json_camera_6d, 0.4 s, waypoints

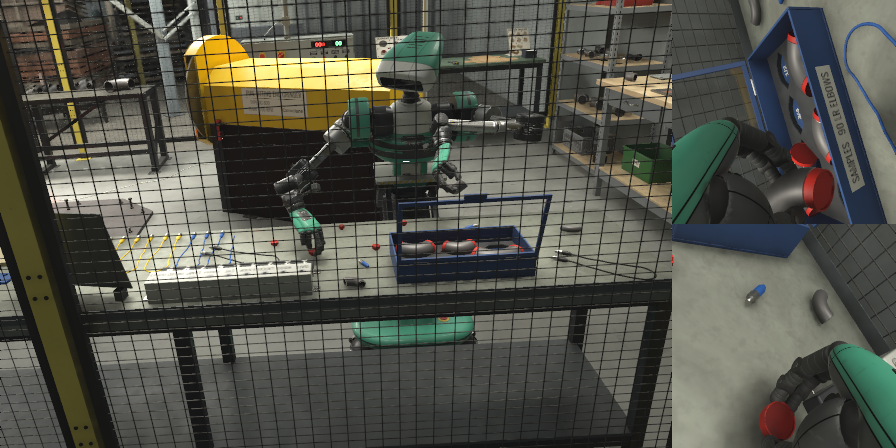R -71 82 1780, 6 92 39, 60 28 -75, 26, tips 15 25 124, 23 66 125, 6 67 125, -10 40 63, -21 40 56. L 390 -124 1791, 64 76 -11, 70 -52 49, 25, tips 15 -30 123, 24 -70 125, 5 -70 126, -10 -43 56, -22 -42 51. Base. Camera 809, -6 -92 -40
{"right": {"position": [-0.071, 0.082, 1.780], "rotation": [0.796, -0.283, 0.536, 0.603, 0.278, -0.748], "gripper": 0.026, "thumb": [0.015, 0.025, 0.124], "index": [0.023, 0.066, 0.125], "middle": [0.006, 0.067, 0.125], "ring": [-0.010, 0.040, 0.063], "little": [-0.021, 0.040, 0.056]}, "left": {"position": [0.390, -0.124, 1.791], "rotation": [-0.316, 0.392, 0.864, 0.698, -0.520, 0.492], "gripper": 0.025, "thumb": [0.015, -0.030, 0.123], "index": [0.024, -0.070, 0.125], "middle": [0.005, -0.070, 0.126], "ring": [-0.010, -0.043, 0.056], "little": [-0.022, -0.042, 0.051]}, "base": [0.000, 0.000, 0.000]}

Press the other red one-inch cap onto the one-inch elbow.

{"right": {"position": [-0.046, 0.019, 1.758], "rotation": [0.770, -0.294, 0.566, 0.634, 0.265, -0.726], "gripper": 0.011, "thumb": [0.016, 0.040, 0.121], "index": [0.022, 0.059, 0.124], "middle": [0.006, 0.058, 0.123], "ring": [-0.010, 0.040, 0.059], "little": [-0.021, 0.040, 0.053]}, "left": {"position": [0.358, -0.116, 1.784], "rotation": [0.043, 0.505, 0.862, 0.707, -0.624, 0.331], "gripper": 0.010, "thumb": [0.019, -0.065, 0.107], "index": [0.022, -0.051, 0.119], "middle": [0.005, -0.051, 0.119], "ring": [-0.010, -0.043, 0.056], "little": [-0.021, -0.041, 0.051]}, "base": [0.000, 0.000, 0.000]}
